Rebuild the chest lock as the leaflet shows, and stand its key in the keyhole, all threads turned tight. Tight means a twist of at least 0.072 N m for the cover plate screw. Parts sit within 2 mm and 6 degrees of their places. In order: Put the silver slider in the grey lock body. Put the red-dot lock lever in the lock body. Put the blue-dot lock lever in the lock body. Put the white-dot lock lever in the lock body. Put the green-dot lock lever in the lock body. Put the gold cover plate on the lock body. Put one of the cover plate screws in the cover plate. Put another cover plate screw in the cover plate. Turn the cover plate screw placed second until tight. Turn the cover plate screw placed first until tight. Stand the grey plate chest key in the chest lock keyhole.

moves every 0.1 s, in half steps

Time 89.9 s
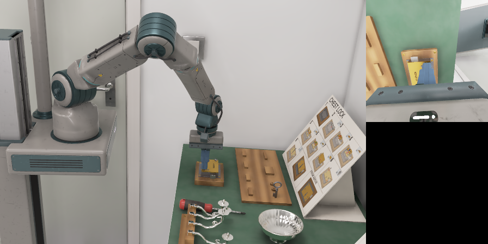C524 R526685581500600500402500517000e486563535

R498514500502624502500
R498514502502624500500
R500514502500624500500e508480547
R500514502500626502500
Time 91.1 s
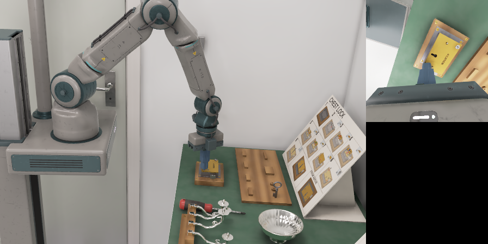C524 R526685581501600500594499534000e487550563

R500514500500624502500e508500551
R500514500500624500500e508500551
R498514500500626500500e508502549
R498514498500622500500
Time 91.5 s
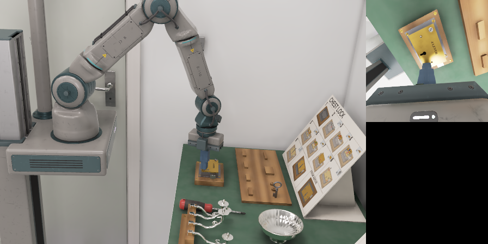C524 R526685581501600500587499450000e487549573

R498514498500602502500
R498514498500576500500e508508540
R498514498500542500500
hold
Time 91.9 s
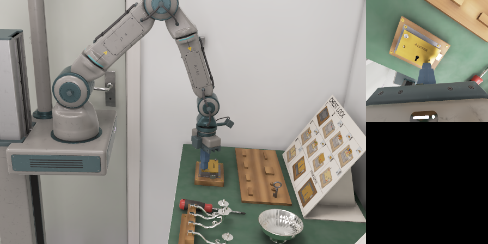C524 R526685581501600500548500412000e487548580

R498514498500504502500
hold
R498512498
R498506498
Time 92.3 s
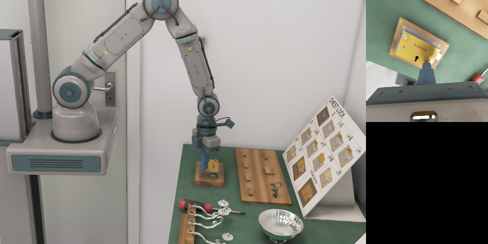C524 R526685581500600500546500411000e487548580

R498498498498496502500
R498496498498472500500
R500494500500444500500
R500498500500412500500
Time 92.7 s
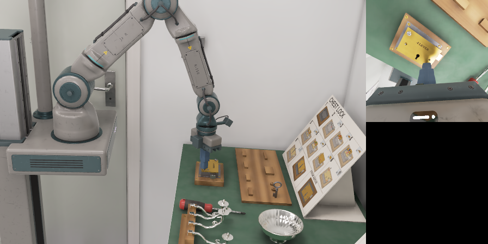C524 R526685581500600500562500422000e486548579

R502500500500390500500
R500500502500380500500
R500500500500378500500e501506449
R500500500500378500500
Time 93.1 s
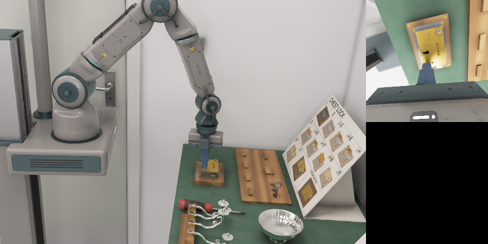C524 R526685581501600500598499480000e486548571

R500500500500378502500
R500500502500376502500
R500500500500376500500e501514445
R500502500502378500500
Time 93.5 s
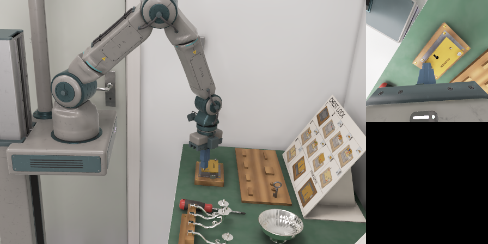C524 R526685581500600500570500571000e486550561

R500500500500378500500
R500500500500378500500
R500500500500378500500e499522447
R500502498500378500500
